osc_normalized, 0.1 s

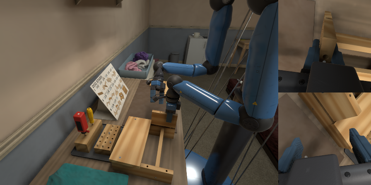R 352 -37 176, -5 64 -77, 48 69 55, 94. L 274 74 147, 1 -1 -100, 5 100 -1, 22. Base. Camera 325 693 681, 16 -84 -52, -98 -19 0

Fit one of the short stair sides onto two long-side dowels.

[0.000, 0.000, 0.000, 0.000, 0.000, 0.000, -1.00, 0.000, 0.000, -0.018, 0.000, 0.000, 0.000, 1.00, 0.000, 0.000, 0.000]
